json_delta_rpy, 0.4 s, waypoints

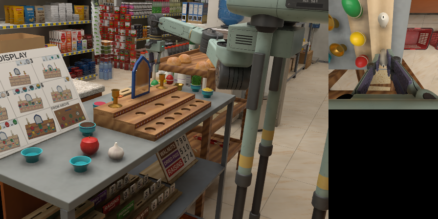R 775 -385 88, -1 1 -100, 100 -1 -1, 16. Base. Camera -164 1206 475, 45 -83 -31, -87 -49 5

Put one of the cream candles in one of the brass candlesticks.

{"arm": {"position": {"x": -14.4, "y": 18.3, "z": 39.5}, "grip": 0.09}, "base": {"forward": -0.5, "left": -0.3, "turn_left": 0.0}}
